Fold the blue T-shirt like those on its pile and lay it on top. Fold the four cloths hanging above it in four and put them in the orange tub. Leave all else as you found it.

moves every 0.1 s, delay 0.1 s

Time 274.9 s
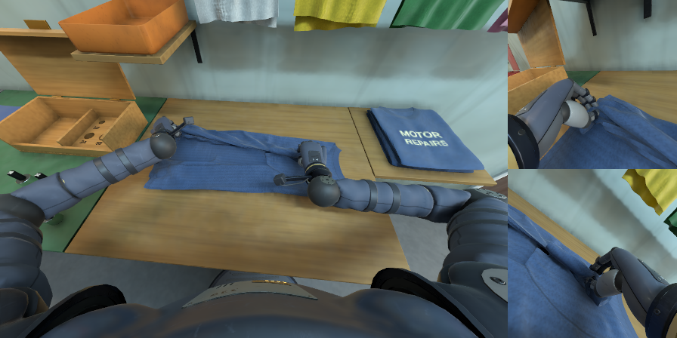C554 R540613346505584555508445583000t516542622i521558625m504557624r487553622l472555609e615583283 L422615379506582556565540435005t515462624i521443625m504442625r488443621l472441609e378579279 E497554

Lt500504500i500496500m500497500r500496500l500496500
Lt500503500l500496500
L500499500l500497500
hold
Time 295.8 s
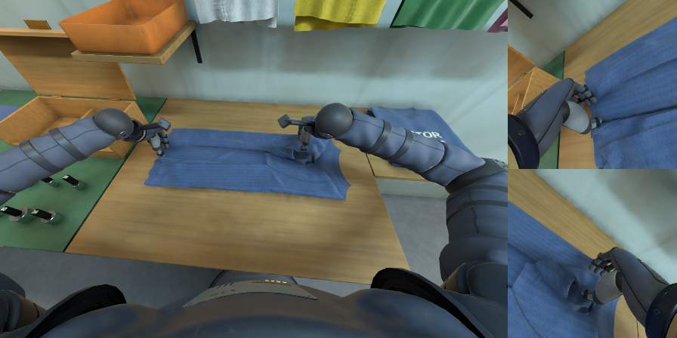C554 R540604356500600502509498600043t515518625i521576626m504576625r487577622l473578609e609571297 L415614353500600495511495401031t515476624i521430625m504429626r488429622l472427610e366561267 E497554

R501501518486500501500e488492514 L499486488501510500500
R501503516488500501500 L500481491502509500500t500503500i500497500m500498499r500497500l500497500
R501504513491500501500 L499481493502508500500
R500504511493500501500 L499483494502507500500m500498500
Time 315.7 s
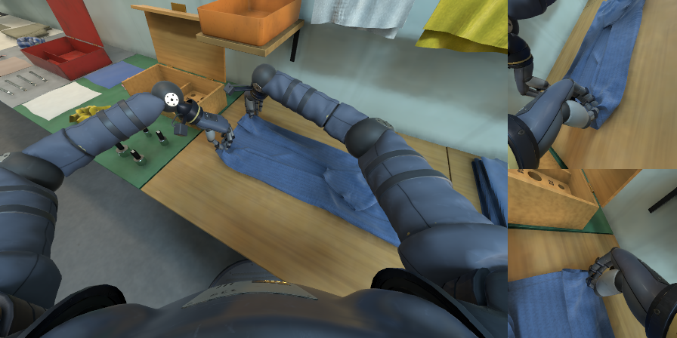C554 R496606395500600500474500596000t516544622i521557625m504556624r487553622l473555609e564566319 L471606351500600500404500473000t516457621i521442625m504441624r488445622l472443610e389566296 E497554

hold
Li500507498
hold
Lt501492497
Lt500491497
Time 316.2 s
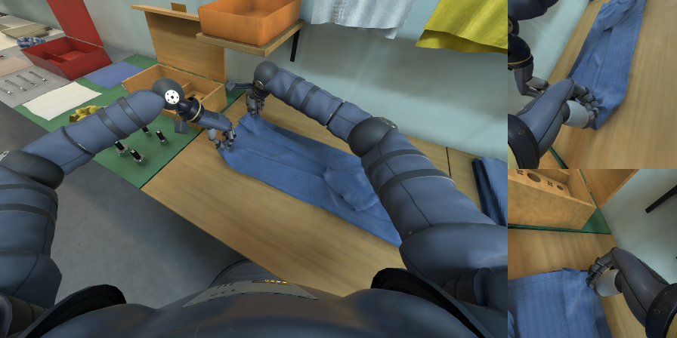C554 R497605395500600500474500596000t516544622i521557625m504556624r487553622l473555609e565566319 L472605351500600500404500473000t516457622i521442625m504441624r488445622l472443610e389566296 E497554

hold
R502497500501500500500 L501497497m501504499
R507493501502500501500 L503493493
R513487501504500501500 L505487488r500501500l500501500
R518482501506500502500 L507482483i499508497
R522479500506500502500 L510479481e497489500
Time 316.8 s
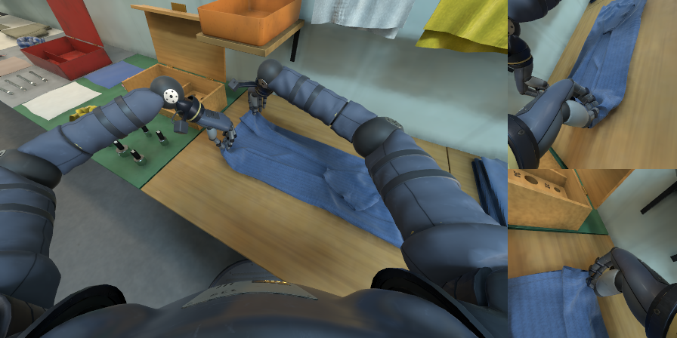C554 R501601395499600504474495596000t516544622i521557625m504556624r487552622l473555609e571566318 L474601347500600500404500473000t516457622i521442625m504441625r488446622l472444610e388564295 E497554

R524479498505500501500 L513479481e499488502
R524480496504500501500 L515480481e502489504
R524481494 L517481482
R524482493502500501500 L519482483
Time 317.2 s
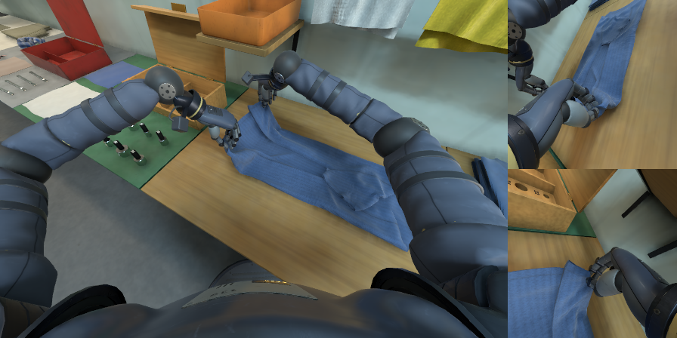C554 R509593395497599511474488596000t516544622i521557625m504556624r487552622l473555609e579564316 L478593340500600500404500473000t516457622i521442625m504441625r488446622l472444610e388560296 E497555

R525483492 L520484483
R524486490501500500500 L520486484
R521488491e521493491 L519487486
R517491492 L516490489
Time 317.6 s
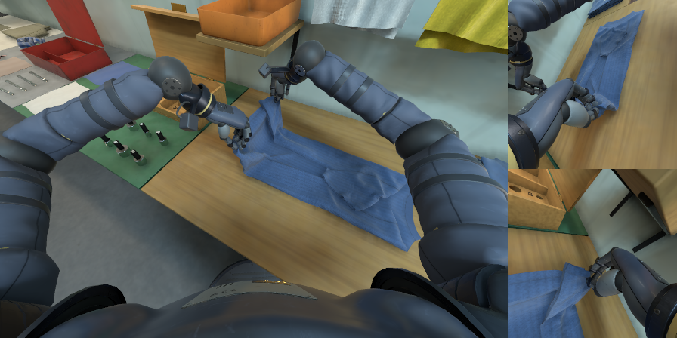C554 R520586391496599514474486595000t516544622i521557625m504556624r487552622l473555609e589563313 L486586333500600500404500473000t516457622i521442625m504441625r488446622l472444610e391557300 E497554

R512494494500500500500 L511493493
R507496496 L507496496
L503499498
hold
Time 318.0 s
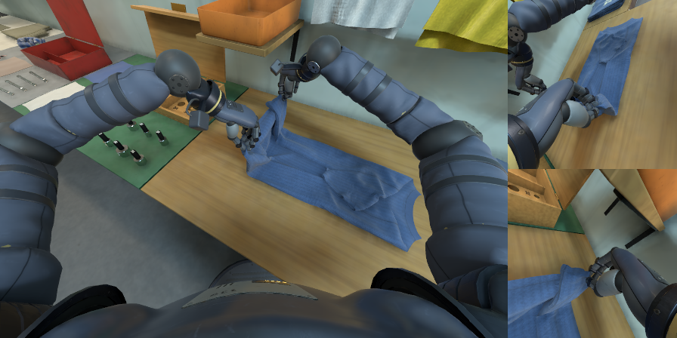C554 R525583389496599515474485595000t516544622i521557625m504556624r487552622l473555609e595561310 L492583330500600500404500473000t516457622i521442625m504441625r488446622l472444610e395555302 E497554

hold
hold
hold
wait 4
R506497497 L505497496
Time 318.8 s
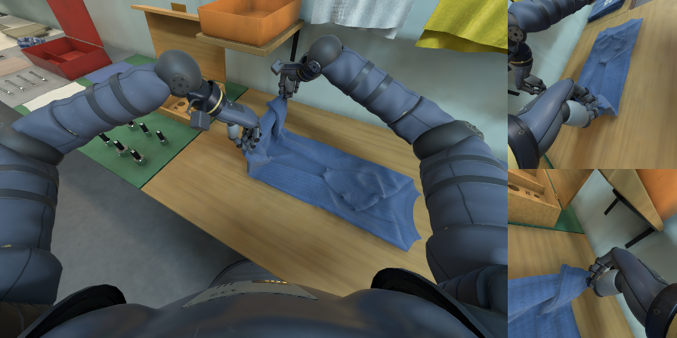C554 R526583388496599514474485595000t516544622i521557625m504556624r487552622l473555609e595561310 L492583329500600500404500473000t516457622i521442625m504441625r488446622l472444610e395555302 E497554

R512495494501500499500 L511494492501500501500
R520492491501500498500 L519491487501500502500
R526490489501500498500 L523490484501500503500
R528490487501500498500 L526491483501500503500
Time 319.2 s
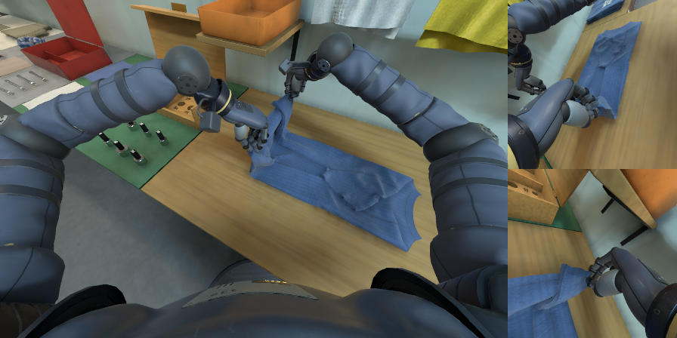C554 R532581386498599515474485595000t516544622i521557625m504556624r487552622l473555609e599560308 L498580325498600501404498473000t516457622i521442625m504442625r488446622l472444610e399553305 E497554

R528492487 L526492483502500502500
R527494486500500499500 L526494483502500502500e526487512
R527495486501500499500 L527495483501500502500e526485511
R528497485 L528497483501500502500
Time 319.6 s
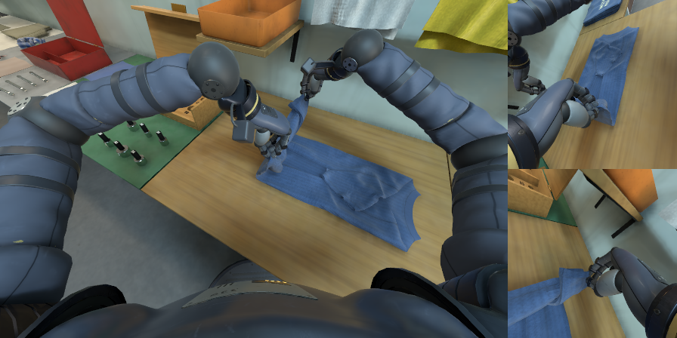C554 R545578379500599517473483595000t516544622i521557625m504556624r487552622l473555609e611559298 L510578317494600503404495473000t516457622i521442625m504442625r488446622l472444610e412547312 E497554

R528500484500499500500 L528499484501500502500
R528500484500499501500 L528499484502500502500
R528500484 L527501484502500502500
R528501484501500502500 L528501484501500502500
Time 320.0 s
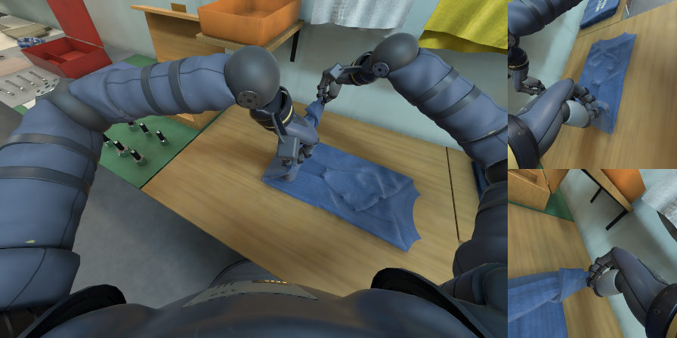C554 R557577372499598518473483595000t516544622i521557625m504556624r487552622l473555609e620559288 L522577310490599506404492473000t516457622i521442625m504442625r488446622l472444610e426542315 E497554

R527501485501500503500 L528501484501500502500
R525503486501500503500 L525503486t501490496
R521503488501499502500 L521503488501500501500
R515502491501499502500 L515502491
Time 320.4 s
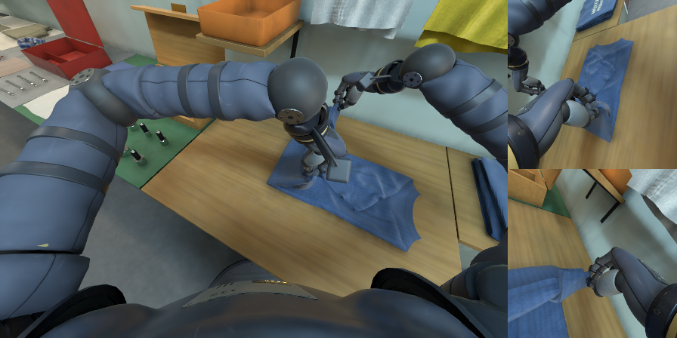C554 R568578366496598520473480594000t516544622i521557625m504556624r487552622l473555609e627557275 L533578305488599507404490473000t516457622i521442625m505442625r488446622l472444610e438540317 E497554

R510502494 L510502493
R505501497 L505501497500500500500
hold
hold
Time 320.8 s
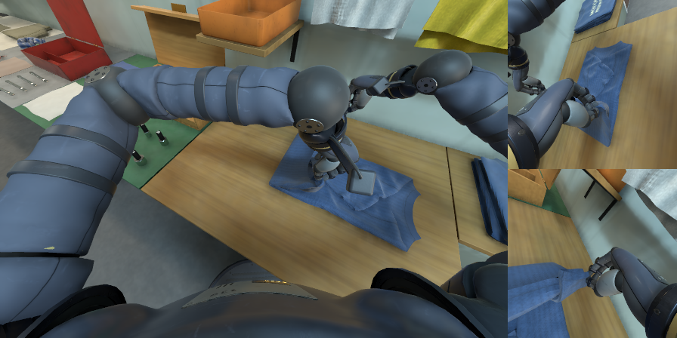C554 R571579365494598520473479594000t516544622i521557625m504556624r487552622l473555609e629557272 L536579303487599507404490473000t516457622i521442625m505442625r488446622l472444610e442540317 E497554

hold
L500500499
hold
R498500500 L499500500 B500500499
R498500501 B500500497
R498500501 L498500501 B500500495
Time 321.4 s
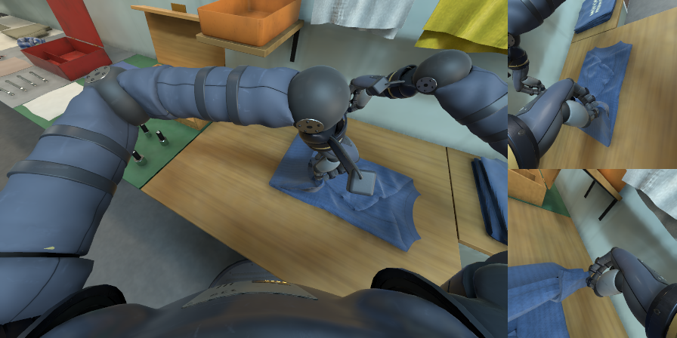C554 R570579365494598520473479594000t516544622i521557625m504556624r487552622l473555609e629557272 L536579303487599507404490473000t516457622i521442625m505442625r488446622l472444610e442540317 E497554

R498500501 B500500494
R496500501500499500500 L498500501500499501500 B500500493
R494499503 L496499501 B500500491
R493499504500498500500 L495499501500498500500 B500500489
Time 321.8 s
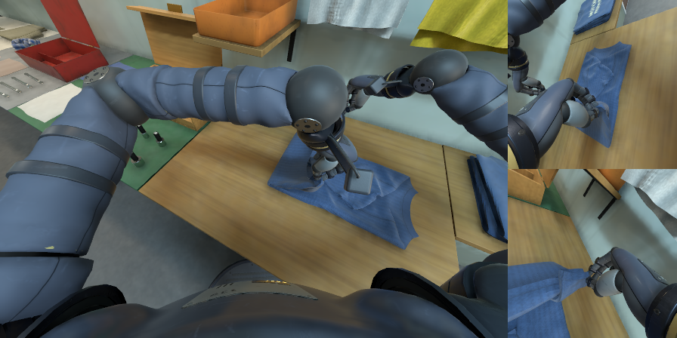C554 R569579365494598520472479594000t516544622i521557625m504556624r487552622l473555609e629557273 L535579303487599507405489472000t516457622i521442625m505442625r488446622l472444610e442540317 E497554

R491500504 L495500502 B500500488
R490500504501498500500e496499508 L494500503500498500500 B500500487
R488500505501498500500e496500508 L493500503500498500500 B500500486
R487499506500497500500e495501510 L492500502500497500500 B500500484
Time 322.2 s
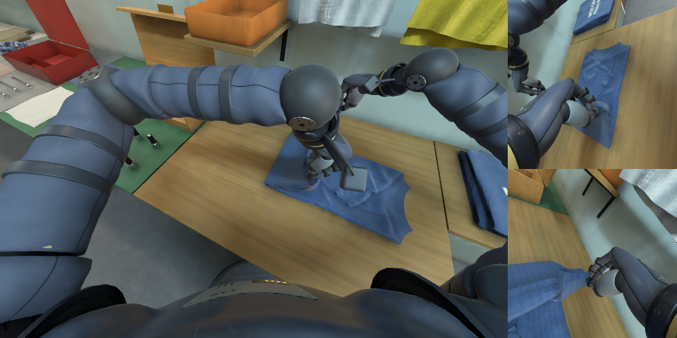C554 R566579367494598520470479593000t516544622i521557625m504556624r487552622l473555609e627558276 L533579304487599507405489470000t516457622i521442625m505442625r488446622l472444610e439539316 E497554

R485500506500497500500 L492500503500497500500 B500500483
R484499506500497500500 L491500504500497500500 B500500482
R483499507500497500500 L490499503500497500500 B500500481
R481500507500497500500 L489500503500497500500 B500500480
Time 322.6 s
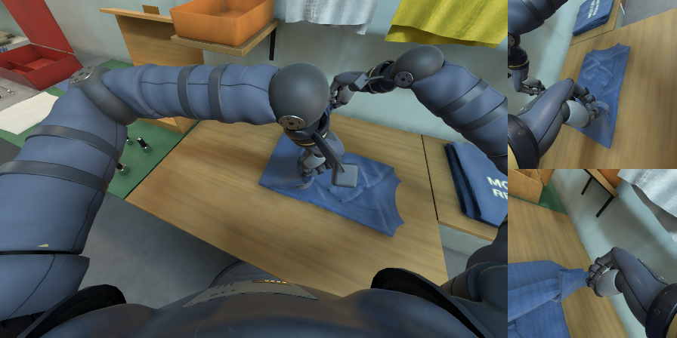C554 R560579370493598520466479592000t516544622i521557625m504556624r487552622l473555609e624558281 L529579306486599506407489466000t516457622i521442625m505442625r488446622l472444610e436539316 E497554

R480500507500496500500 L489500504500496500500 B500500479
R479500507500496500500 L488500504500496500500 B500500479
R478500507500496500500 L487499503500496500500e488497498 B500500478
R477499507500496500500 L487499503500496500500e487497498 B500500477
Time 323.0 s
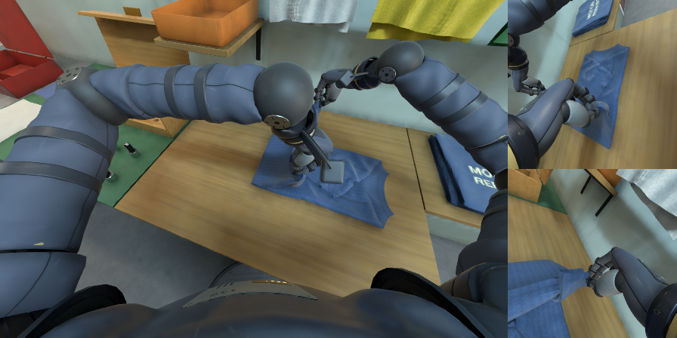C554 R551579373492598519461479590000t516544622i521557625m504556624r487552622l473555609e620560288 L525579307486599505409489461000t516457622i521442625m505442625r488446622l472444610e431540316 E497554

R477499507501496500500 L486500503500496500500e488496497 B500500476
R476500507501495500500 L486500503500495501500e488499498 B500500476
R475500507500495501500 L486500503500495501500e488500498 B500500476
R474499506500495501500 L485500503500495500500e487500497 B500500476
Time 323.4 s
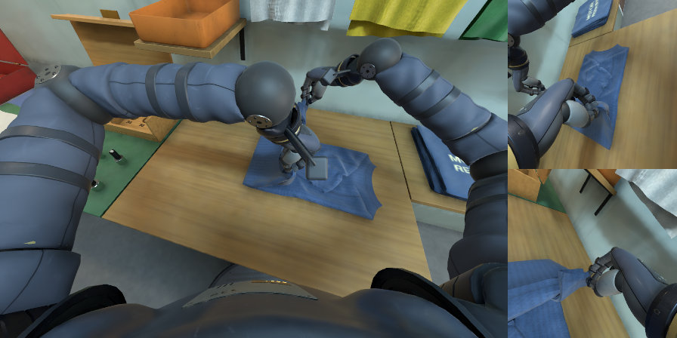C554 R541579376491598519455479587000t516544622i521557625m504556624r487552622l473555609e614561295 L519579309486599504412489455000t516457622i521442625m505442625r488446622l472444610e426539315 E497555

R473500506500495500500 L485500503500495500500 B500500475
R473500505500495500500 L485499502500496500500 B500500475
R473500505500496500500 L485500502500495500500 B500500475
R473500504500496500500 L484500502500495500500 B500500476
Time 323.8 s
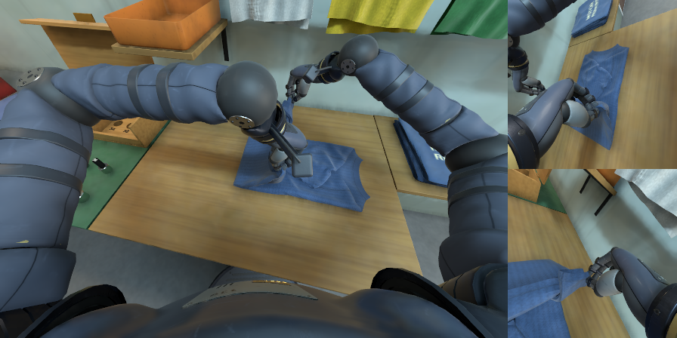C554 R529579379489598518449479583000t516544622i521557625m504556624r487552622l473555609e607561302 L512579310485599504415489449000t516457622i521442625m505442625r488446622l472444610e420539314 E497554

R473499504500495500500 L484500502500495500500 B500500476
R473499504501495500500 L484500502500495500500 B500500476
R473499503501495500500 L485500501500495500500 B500500476
R473500502500495500500 L486500500500495500500 B500500477
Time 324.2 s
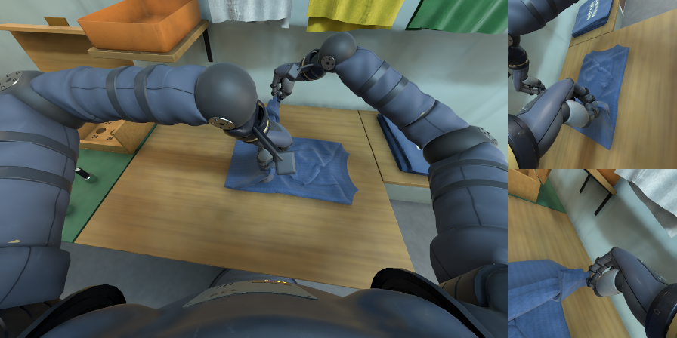C554 R516579381488598517442479579000t516544622i521557625m504556624r487552622l473555609e597562308 L505579311485599502420490441000t516457622i521442625m505442625r488446622l472444610e413539312 E497554

R474500502500495500500e482496511 L485500500500496501500 B500500478
R474500501500496500500 L485500500500496501500 B500500478
R475499500500496500500 L486499500500495500500 B500500479
R476499500500496500500 L487499500500496500500 B500500480
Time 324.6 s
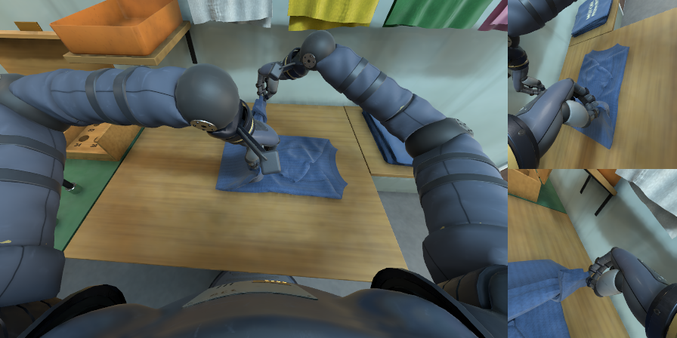C554 R505579382487598516437479575000t516544622i521557625m504556624r487552622l473555609e589561313 L498579311485599501424489436000t516457622i521442625m505442625r488446622l472444610e408539310 E497554

R477500501500496500500 L487500500500496500500 B500500481
R477500500500496500500 L487500499500496500500 B500500481
R478500499501496501500 L487500499500496500500 B500500483
R479500499501496501500 L488500499500496500500 B500500484
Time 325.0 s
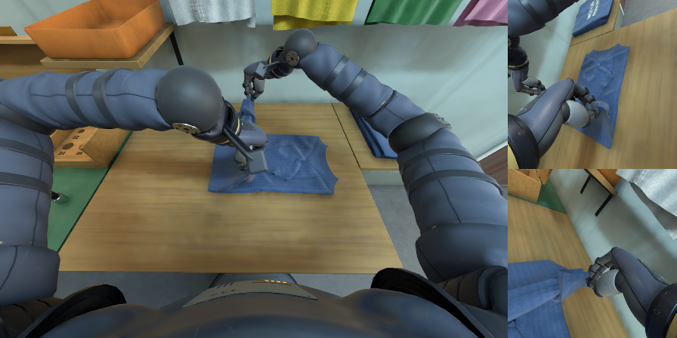C554 R494579382486598515432479570000t516544622i521557625m504556624r487552622l473555609e582561316 L493579311485599501428490431000t516457622i521442625m505442625r488446622l472444610e403539307 E497554

R481500499500497500500 L489500498500497500500 B500500485
R482500499500497500500 L490500499500497500500 B500500486
R483500499500497500500 L491500499499497500500 B500500488
R485500498500497500500 L491499499500497500500 B500500489
